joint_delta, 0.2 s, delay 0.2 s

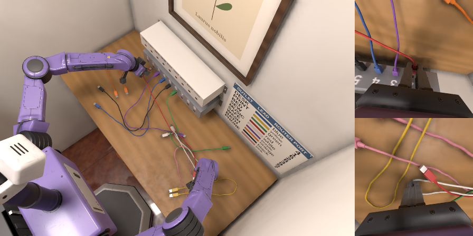R joints 126 15 19 94 -31 -41 33, 550 -203 17, 10 2 -99, -18 98 0, 4. L joints 113 59 56 89 -79 -59 50, 643 373 115, 49 2 -87, -2 100 1, 14. Torso joints 721. Base. Camera 290 -302 1220, 26 31 -91, 78 -63 1

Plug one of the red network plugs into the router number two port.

R500500500499500499500496 L482467508445527516463486 B500500500
